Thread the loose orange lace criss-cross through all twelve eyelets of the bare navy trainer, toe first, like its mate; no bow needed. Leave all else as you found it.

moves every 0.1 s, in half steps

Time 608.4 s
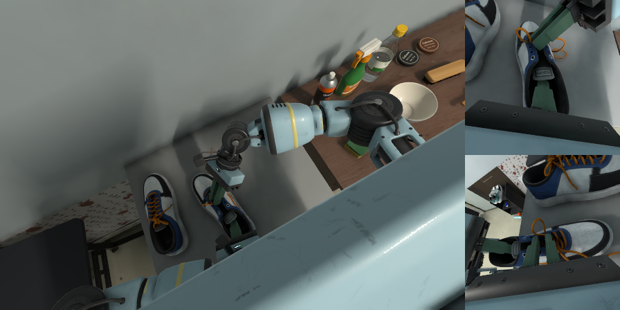C570 R467665271462566435437533570013e565619308 L480670257477572566594500533000e418614212

hold
hold
hold
hold
hold
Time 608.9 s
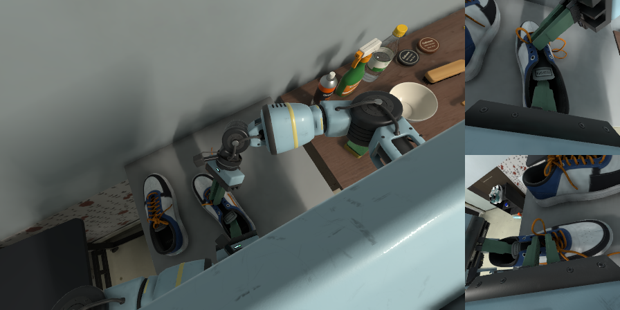C570 R467665271462566435437533570013e565619308 L480670257477572566594500533000e418614212

hold
R500500496
L500498500
R502502496 L499494502
R502504496 L498488504
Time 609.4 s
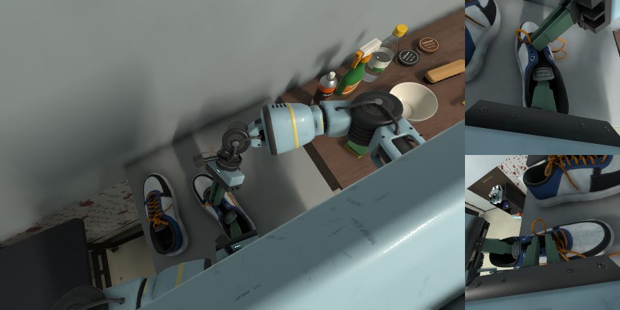C570 R467665271462566435437533570013e565619308 L480670257477572566594500533000e418614212

L495486504
L495486504
R500502500
hold
L500500500
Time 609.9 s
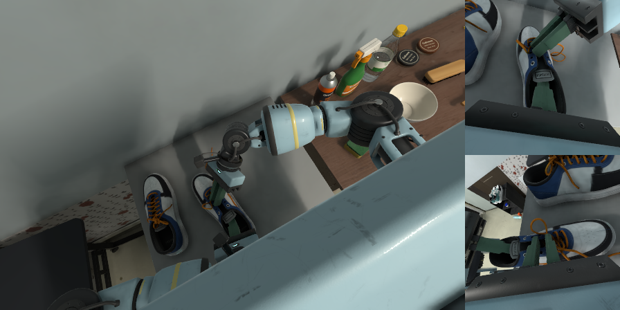C570 R467665270462566435437533570013e565619308 L479667258477572566594500533000e417612212

hold
hold
hold
hold
R500502500500500500496 L500498500
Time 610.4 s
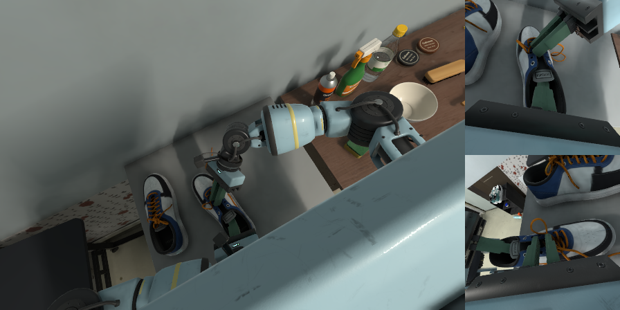C570 R467665270462566435437533570013e565619308 L479667258477572566594500533000e417612212

hold
R499504502
R499504502500500500492 L500498500
hold
hold
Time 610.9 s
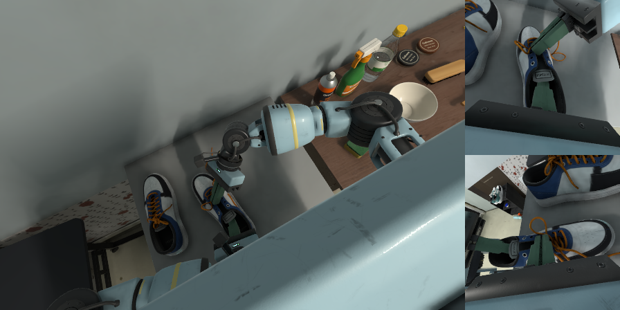C570 R467665271462566435437533570003e565619308 L479667258477572565594500533000e417612212

hold
hold
hold
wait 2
R499500502490502511500 L502508496
R498496504480506521500 L505514496
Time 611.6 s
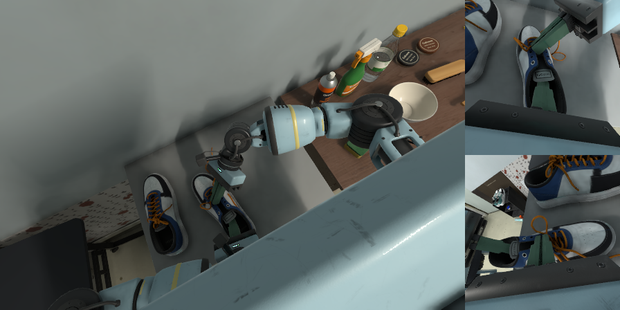C570 R467665271458560432436534569003e566621307 L480668257477572566594500533000e417613212

R500494504477510527500 L504512497
R502492505478512525500
R501496503486508515500
R499498502
R499500502499500502500
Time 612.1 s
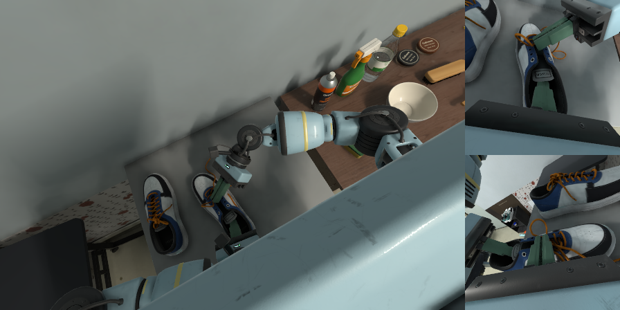C570 R467664271446545428436534569003e573630305 L480669257477572566594500533000e418614212

R500500500
hold
hold
hold
R496498498 L507496490
